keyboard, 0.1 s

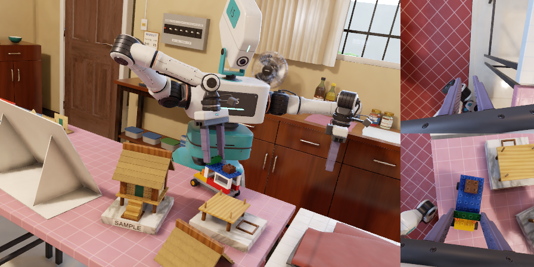R 108 450 1124, 19 96 -19, -70 0 -71, 62. L 556 462 1209, 0 100 0, -32 0 -95, 27. Base. Camera 1371, 4 31 95, 99 -13 0

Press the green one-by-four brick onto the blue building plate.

R> f2 x10
